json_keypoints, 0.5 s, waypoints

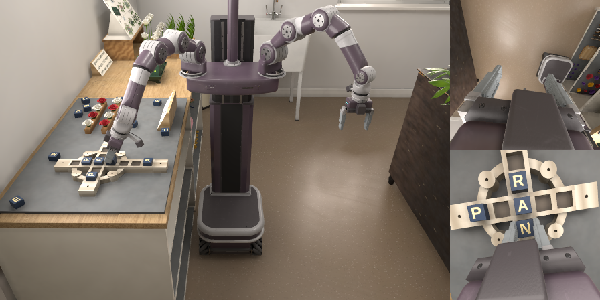R 507 -502 74, -7 -45 -89, -100 -1 9, 35. L 398 503 160, 0 0 -100, 0 -100 0, 94. Base. Camera 1763 -27 932, -84 0 -55, -1 100 0
{"right": {"points": [515.8, -447.3, 180.4, 534.4, -501.4, 71.4, 480.1, -502.0, 76.0]}, "left": {"points": [398.6, 503.0, 280.1, 398.3, 445.9, 160.1, 398.3, 559.9, 160.0]}, "base": [0.0, 0.0, 0.000]}

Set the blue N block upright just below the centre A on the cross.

{"right": {"points": [506.5, -436.6, 163.2, 528.4, -499.8, 61.1, 483.7, -499.9, 61.3]}, "left": {"points": [398.1, 503.3, 280.0, 397.9, 446.2, 160.1, 398.0, 560.2, 160.0]}, "base": [0.2, 0.0, 0.000]}
